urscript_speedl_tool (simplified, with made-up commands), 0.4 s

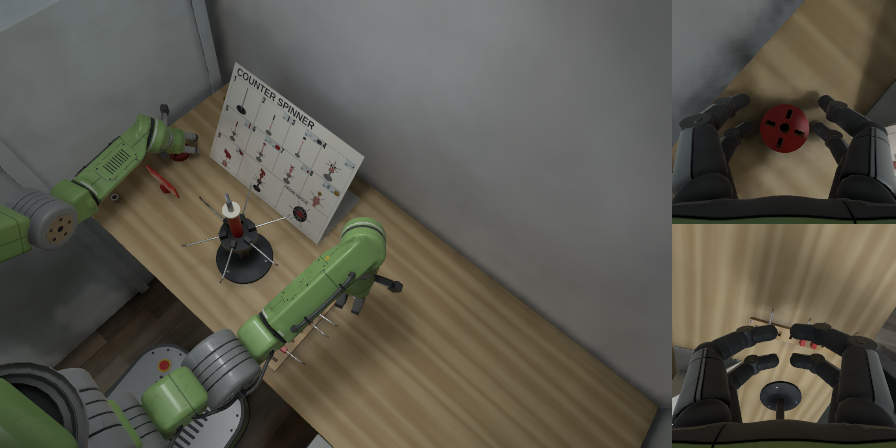R 124 950 283, 8 100 -4, -39 0 -92, 11, tips 18 -14 131, 18 14 131, -18 14 130, -18 -14 130. L -370 1092 753, 0 87 50, 100 0 0, 75, tips 18 46 147, 18 -46 147, -18 -46 147, -18 46 147. Base. Camera 1938, 7 90 43, 100 -8 0

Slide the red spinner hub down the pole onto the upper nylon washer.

right: speedl(in_tool([0.000, 0.000, 0.000, 0.00, 0.00, 0.00]), a=5)
right: rq_move(233)
right: set_thumb([0.000, 0.000, 0.000])
right: set_index([0.000, 0.000, 0.000])
right: set_middle([0.000, 0.000, 0.000])
right: set_ring([0.000, 0.000, 0.000])
left: speedl(in_tool([0.000, 0.003, 0.000, 0.00, 0.00, 0.00]), a=5)
left: rq_move(115)
left: set_thumb([0.000, -0.013, 0.000])
left: set_index([0.000, 0.015, 0.000])
left: set_middle([0.000, 0.013, 0.000])
left: set_ring([0.000, -0.014, 0.000])
set_base([0.000, 0.000, 0.000])
